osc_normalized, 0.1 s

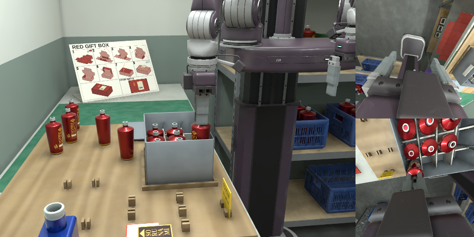R 333 -364 1006, 0 0 -100, -100 1 0, 15. L 351 12 1072, 0 0 -100, 0 -100 0, 94. Base. Camera 1105 -514 1277, -94 11 -33, 12 99 0

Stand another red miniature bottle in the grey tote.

[0.000, 0.002, -0.082, 0.000, 0.000, 0.000, 1.00, 0.000, 0.000, 0.000, 0.000, 0.000, 0.000, -1.00, 0.000, 0.000, 0.000]
